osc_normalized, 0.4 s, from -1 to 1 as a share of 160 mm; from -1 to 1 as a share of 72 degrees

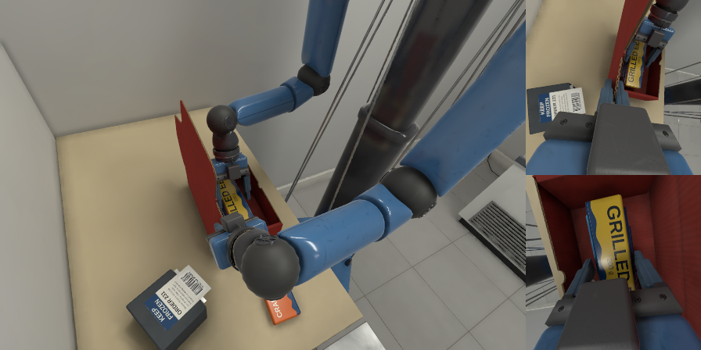R 369 -142 919, 13 42 -90, 96 -29 0, 74. L 502 -15 1060, -21 -68 -70, -97 24 5, 8. Base. Camera 689 215 1559, -52 -43 -74, -73 67 12

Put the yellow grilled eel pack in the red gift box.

[-0.004, 0.002, 0.219, -0.004, -0.006, -0.035, 0.15, 0.110, -0.035, -0.013, 0.037, 0.120, -0.001, 0.84, 0.000, 0.000, 0.000]
